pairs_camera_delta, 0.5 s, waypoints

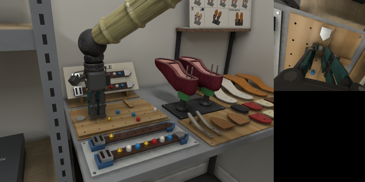R -139 70 676, -2 94 34, -42 -32 85, 23. Camera 325, 2 -94 -35

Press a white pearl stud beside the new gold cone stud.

position x=+0 y=+4 z=+1 rotation rx=+0.2 ry=+0.0 rz=+0.1
